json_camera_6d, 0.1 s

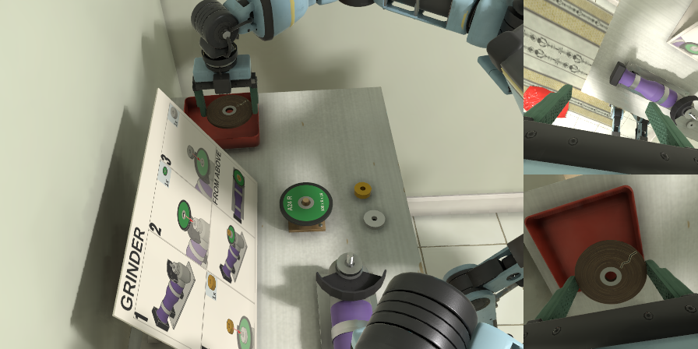R -70 -141 1140, 8 66 75, 100 -5 -6, 99. L 126 255 545, 7 66 75, -23 -72 65, 110. Base. Camera 840, -7 -66 -75
{"right": {"position": [-0.070, -0.141, 1.140], "rotation": [0.002, -0.753, 0.658, 0.997, -0.050, -0.061], "gripper": 0.099}, "left": {"position": [0.126, 0.255, 0.545], "rotation": [-0.970, 0.218, -0.104, -0.232, -0.719, 0.655], "gripper": 0.110}, "base": [0.000, 0.000, 0.000]}

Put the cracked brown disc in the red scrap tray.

{"right": {"position": [-0.094, -0.154, 1.165], "rotation": [0.002, -0.756, 0.655, 0.997, -0.045, -0.056], "gripper": 0.090}, "left": {"position": [0.126, 0.255, 0.545], "rotation": [-0.970, 0.219, -0.104, -0.232, -0.719, 0.655], "gripper": 0.110}, "base": [0.000, 0.000, 0.000]}
